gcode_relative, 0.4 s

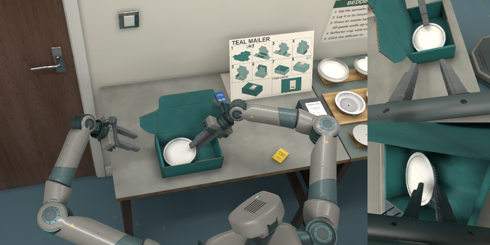R 632 30 70, -1 63 -78, 1 -78 -63, 24. L 628 283 168, 6 -71 -70, -100 0 -9, 50. Base. Camera -414 402 1623, 60 -18 -78, -23 -97 5

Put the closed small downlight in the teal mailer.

T1 G91 G1 X0.1 Y-7.0 Z-23.1 A-3.7 B-0.3 C0.0 S28.0
